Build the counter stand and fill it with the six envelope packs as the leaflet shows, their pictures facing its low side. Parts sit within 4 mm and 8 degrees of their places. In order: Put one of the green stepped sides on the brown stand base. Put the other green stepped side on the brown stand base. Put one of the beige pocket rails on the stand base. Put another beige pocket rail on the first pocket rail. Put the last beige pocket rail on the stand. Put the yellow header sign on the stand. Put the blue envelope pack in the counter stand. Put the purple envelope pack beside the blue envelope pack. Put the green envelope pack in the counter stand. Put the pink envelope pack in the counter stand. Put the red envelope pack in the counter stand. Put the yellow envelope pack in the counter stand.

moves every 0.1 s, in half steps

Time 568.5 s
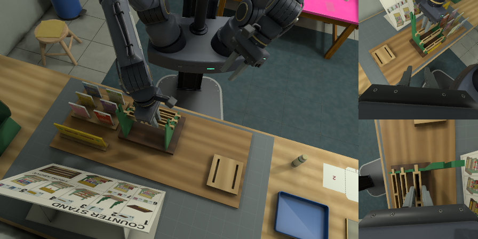C561 R490684349520598493469500405021e456594421 L546650375451583472450500587031e614580456

hold
hold
R498494502
R497476503
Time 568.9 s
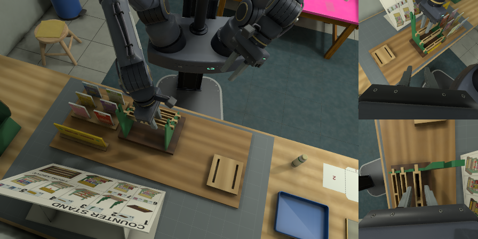C561 R490684350520598494469500405031e456594421 L546650375451583472450500587031e614580456

R493454504
R490446508
R483448516500500498500
R462462535499500494500
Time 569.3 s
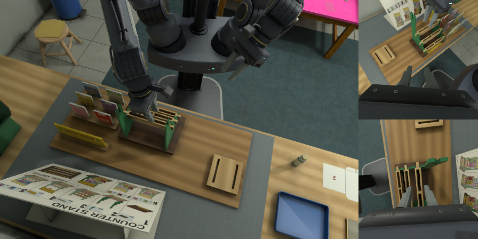C561 R487673352521598493469500405031e455591426 L546650375451583472450500587031e614580456

R442478553498500490493
R425496561498498488500
R414510559495498487500
R405524545495500485500
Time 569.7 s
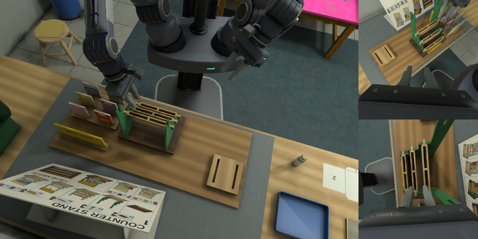C561 R470674364530595490469500405024e449587440 L546650375451583472450500587031e614580456

R405530522495500485500
R402534498497500484500
R403532478497500484500
R402528463495500487500
